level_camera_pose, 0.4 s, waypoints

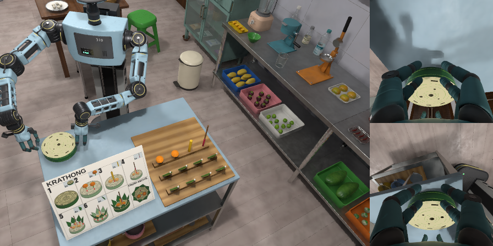R -646 1215 838, 19 98 5, -22 -1 97, 36, tips 19 -26 131, 19 26 131, -19 26 131, -19 -26 131. L -422 1215 890, -18 98 -5, 23 0 -97, 36, tips 19 26 131, 19 -26 131, -19 -26 131, -19 26 131. Base. Camera 2076, 8 75 66, 99 -11 0
R339804459519598505478499597036t500500500i500500500m500500500r500500500 L394804473482598495523500403036t500500500i500500500m500500500r500500500 B500500500

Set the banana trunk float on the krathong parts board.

R340813460519598505478499598036t500500499i500501500m500501500r500500499 L393813472482598495523500403035i500499500m500499500r500501500 B501500500
